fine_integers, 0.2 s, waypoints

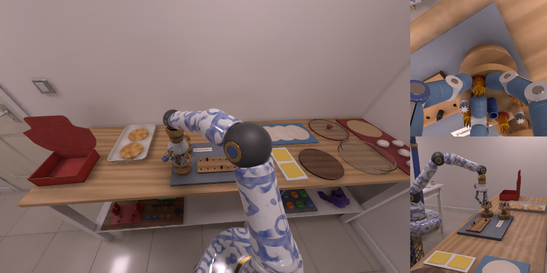R 442 350 133, 1 1 -100, 74 68 1, 17, tips 0 -16 146, 14 9 146, -14 8 146. Base. Camera 23 164 686, 74 11 -66, 15 -99 0
44235,34961,13252,12585,28700,144,1728,0,-1649,14563,1436,891,14596,-1421,845,14566,0,0,0

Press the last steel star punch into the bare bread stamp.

44227,34966,13256,12580,28700,142,1923,0,-1747,14663,1538,934,14674,-1522,844,14663,-15,-14,1
